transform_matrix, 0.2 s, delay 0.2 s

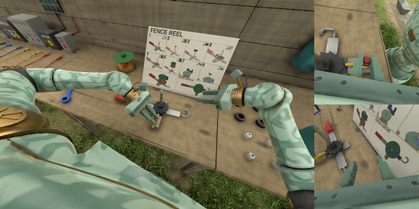R 539 -1 89, 16 80 -58, 98 -20 0, 48. L 346 146 58, -8 -79 -61, -100 10 0, 17. Base. Camera 159 35 454, 53 28 -80, 47 -88 0
right matrix: 0.118 0.980 0.162 0.539 0.568 -0.201 0.798 -0.001 0.814 -0.002 -0.580 0.089; gripper: 0.048
left matrix: -0.058 -0.995 -0.076 0.346 -0.604 0.096 -0.791 0.146 0.795 0.000 -0.607 0.058; gripper: 0.017
base: 0.000 0.000 0.000

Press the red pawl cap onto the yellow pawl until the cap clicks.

right matrix: 0.119 0.980 0.162 0.540 0.568 -0.201 0.798 -0.001 0.814 -0.003 -0.580 0.088
left matrix: -0.058 -0.995 -0.077 0.346 -0.619 0.096 -0.780 0.145 0.784 0.003 -0.621 0.045; gripper: 0.000
